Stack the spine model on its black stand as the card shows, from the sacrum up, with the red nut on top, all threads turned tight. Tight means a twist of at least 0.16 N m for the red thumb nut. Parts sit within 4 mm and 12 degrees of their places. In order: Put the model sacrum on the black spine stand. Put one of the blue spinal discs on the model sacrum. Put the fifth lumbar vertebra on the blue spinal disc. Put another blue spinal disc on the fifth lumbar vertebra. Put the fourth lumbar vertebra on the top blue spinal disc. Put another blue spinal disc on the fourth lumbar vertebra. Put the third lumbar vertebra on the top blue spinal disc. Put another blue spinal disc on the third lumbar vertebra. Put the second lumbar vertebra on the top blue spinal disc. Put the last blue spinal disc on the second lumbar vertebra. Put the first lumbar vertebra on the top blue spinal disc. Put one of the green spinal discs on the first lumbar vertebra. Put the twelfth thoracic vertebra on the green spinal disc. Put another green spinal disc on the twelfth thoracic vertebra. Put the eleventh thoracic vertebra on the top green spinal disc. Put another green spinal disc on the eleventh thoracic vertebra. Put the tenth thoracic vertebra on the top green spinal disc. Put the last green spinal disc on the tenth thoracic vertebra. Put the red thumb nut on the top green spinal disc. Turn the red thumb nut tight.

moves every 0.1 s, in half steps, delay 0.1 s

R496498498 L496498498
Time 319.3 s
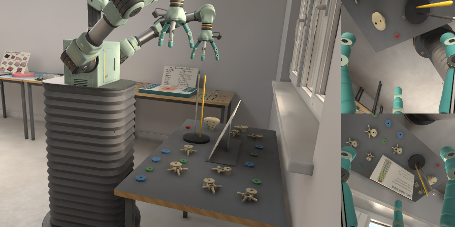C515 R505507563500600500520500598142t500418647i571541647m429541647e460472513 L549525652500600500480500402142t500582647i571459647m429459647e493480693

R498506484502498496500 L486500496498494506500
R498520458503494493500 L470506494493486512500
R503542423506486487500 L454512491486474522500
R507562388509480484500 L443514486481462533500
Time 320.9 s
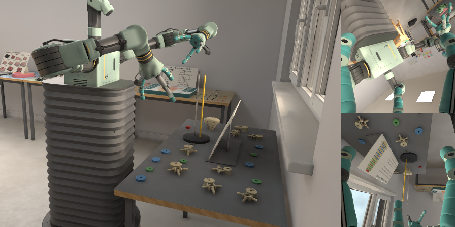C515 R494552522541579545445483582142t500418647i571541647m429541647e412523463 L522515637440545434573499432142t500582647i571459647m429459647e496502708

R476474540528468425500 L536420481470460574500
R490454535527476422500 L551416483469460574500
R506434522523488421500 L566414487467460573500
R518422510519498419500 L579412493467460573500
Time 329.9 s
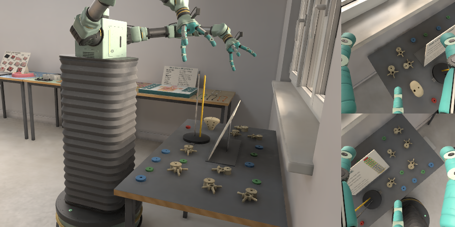C515 R526510550531582451405529488142t500418647i571541647m429541647e442452549 L606525671544567440451462421142t500582647i571459647m429459647e514487732

hold
hold
hold
hold
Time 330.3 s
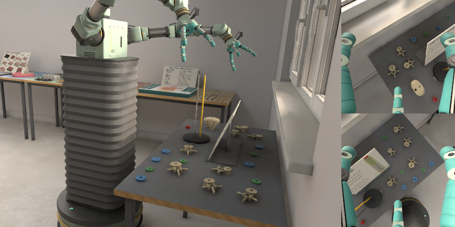C515 R525511550531582452405529489142t500418647i571541647m429541647e442453551 L607525671544567440451463421142t500582647i571459647m429459647e515487734

hold
hold
hold
hold
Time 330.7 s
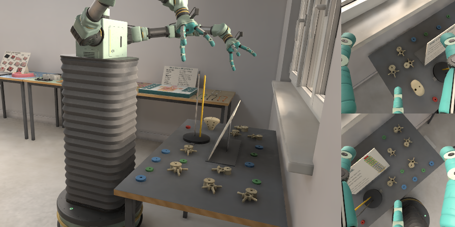C515 R525510551531582451405529489142t500418647i571541647m429541647e442452552 L607525672544567440451463422142t500582647i571459647m429459647e515487735

hold
hold
hold
Lt500499500i498501500m502501500
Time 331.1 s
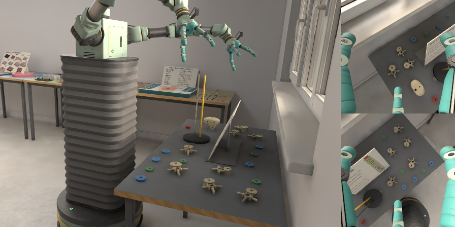C515 R525511551531582451405529489142t500418647i571541647m429541647e442452552 L607525671544567440451463422142t500582647i571459647m429459647e515487734

Li496502501m504502501
Lt500498500i495503501m512507504
Lt500497500i494503501m513507504
Lt500497501i494503501m512507503
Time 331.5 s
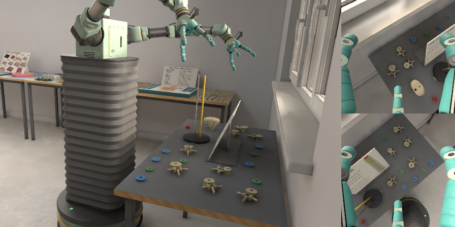C515 R525510551531582451405529489142t500418647i571541647m429541647e442452552 L607525672544567440451463422141t500581647i568461647m433461648e515487734

Lt500496501i494503501m508505501
Lt500495501i495503500m506503500
Li495503500m505503499
Lt500496500i495503500m505503499
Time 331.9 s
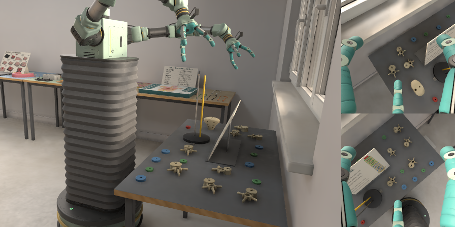C515 R525510551531582451405529489142t500418647i571541647m429541647e442452552 L607525671544567440451463422123t500576648i561465648m446469651e515487734

Lt500495500i495503500m505503499
Lt500495500i495503499m506503499
Lt500494500i495503499m506503499
Lt500494500i495503499m505503499
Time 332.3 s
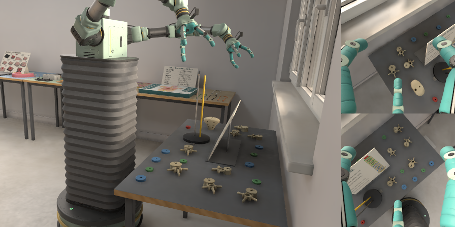C515 R525510551531582451405529489142t500418647i571541647m429541647e442452552 L607525671544567440451463422109t500569648i554468648m452472649e515487734

Lt500493499i496503499m505503498
Lt500493499m505503498
L485500500500498500500t500493499
L466504498502494501500
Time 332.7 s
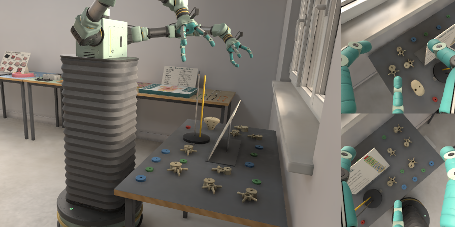C515 R525510551531582451405529489142t500418647i571541647m429541647e442452552 L607525671544567440451463422094t500561647i549472647m459476647e515487734

L441516501506488502500
L420530505507484505500
L410560518507482505500t500499500
L412592532506484507500
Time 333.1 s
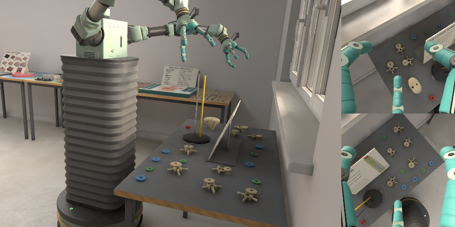C515 R525510551531582451405529489142t500418647i571541647m429541647e442452552 L600528672547569444455464418090t500557647i549472647m461477647e512483742

L422620540505484504500e481520555
L436636542503484503500e492552544
L446634534501484503500e494570539
L456616522499482502500e499580528
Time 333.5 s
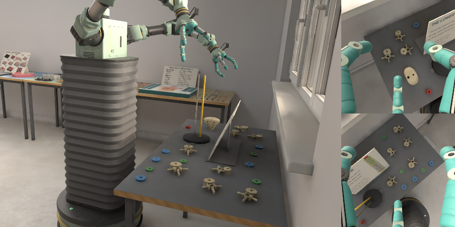C515 R525510551531582451405529489142t500418647i571541647m429541647e442452552 L587546678550572451465465413089t500556647i549472647m461477647e508483753

L461588509500482500500e501580518
Re507502503 L468564499500484500500e498582514
Re507504503 L472546494500486500500e494600515
L476536490500488500500e487622514
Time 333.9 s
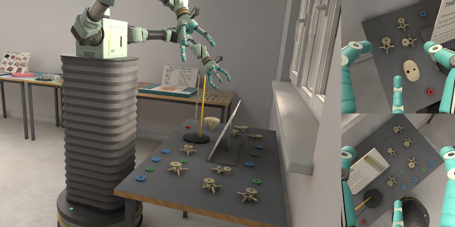C515 R525510551531582451405529489142t500418647i571541647m429541647e442452552 L581563681554572456474465410089t500556647i549472647m461477647e507496758

L479528493501488498500e483634508
L482522492501490498500e479636498
L484520497501488498500e472640490
L480524496498488499500e465652474
